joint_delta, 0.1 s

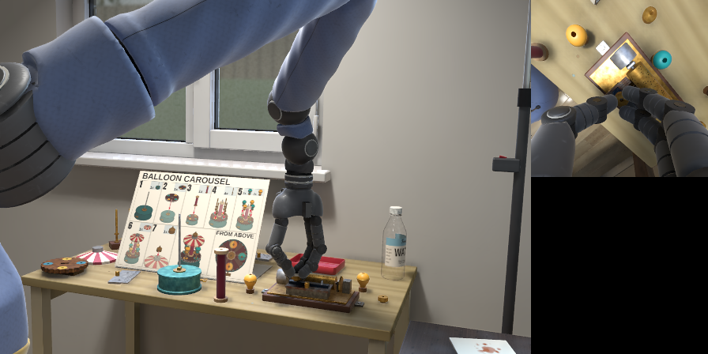R joints 129 35 -147 107 -51 20 -166, 757 -317 74, 1 1 -100, 76 -65 0, 3, tips 0 -14 175, 15 13 177, -15 10 177. Torso joints 454. Camera -418 -803 446, 89 43 -14, 43 -90 2

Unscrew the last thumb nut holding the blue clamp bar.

R489508516497485494504500t500499500i500501500m500502500 T499
